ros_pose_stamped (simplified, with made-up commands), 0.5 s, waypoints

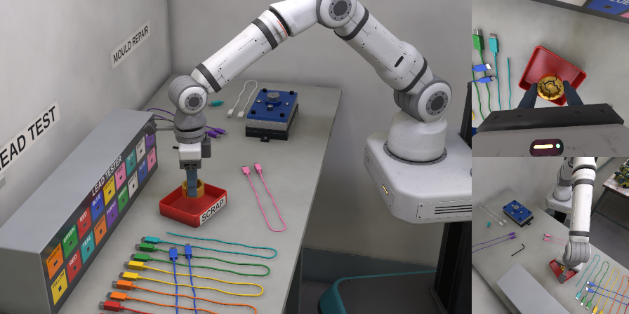R 658 189 69, -1 0 -100, -8 -100 0, 51. Camera 700 1520 881, -9 -87 -49, -99 11 -1
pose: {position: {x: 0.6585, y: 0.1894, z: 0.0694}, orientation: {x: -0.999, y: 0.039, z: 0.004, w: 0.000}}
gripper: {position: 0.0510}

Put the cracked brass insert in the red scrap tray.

pose: {position: {x: 0.6583, y: 0.1894, z: 0.0314}, orientation: {x: -0.999, y: 0.039, z: 0.004, w: 0.000}}
gripper: {position: 0.0402}
